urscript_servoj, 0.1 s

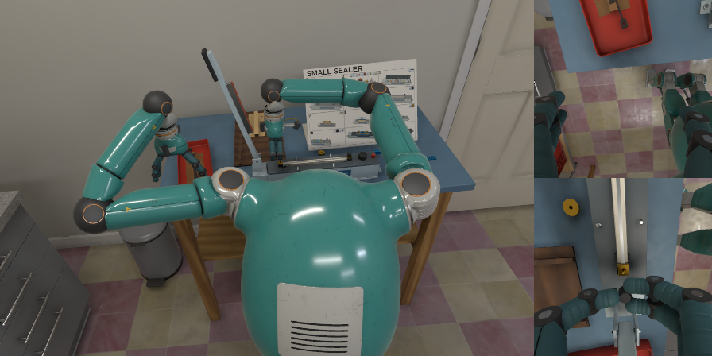R joints 137 22 -69 89 109 -95 -89, 365 141 107, -3 2 -100, -99 -15 3, 4, tips 0 -12 129, 12 8 130, -12 10 130. L joints 127 146 -55 137 -45 115 -60, 183 404 173, 0 0 -100, 0 -100 0, 126, tips 0 75 145, 12 -74 147, -12 -74 147. Torso joints 355. Base. Camera -555 18 826, 74 13 -66, 11 -99 -8
servoj([2.3846, 0.3794, -1.2099, 1.5567, 1.8960, -1.6595, -1.5557]) # right
rq_move(247) # right
set_thumb([0.000, -0.012, 0.129]) # right
set_index([0.012, 0.008, 0.130]) # right
set_middle([-0.012, 0.010, 0.130]) # right
servoj([2.2241, 2.5565, -0.9638, 2.3876, -0.7875, 2.0147, -1.0467]) # left
rq_move(0) # left
set_thumb([0.000, 0.075, 0.145]) # left
set_index([0.012, -0.074, 0.147]) # left
set_middle([-0.012, -0.074, 0.147]) # left
set_torso([0.355])
set_base([0.000, 0.000, 0.0000])

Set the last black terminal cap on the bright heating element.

servoj([2.3760, 0.3807, -1.2142, 1.5564, 1.8976, -1.6640, -1.5604]) # right
rq_move(255) # right
set_thumb([0.000, -0.010, 0.127]) # right
set_index([0.012, 0.006, 0.129]) # right
set_middle([-0.012, 0.008, 0.129]) # right
set_base([0.000, 0.000, 0.0001])
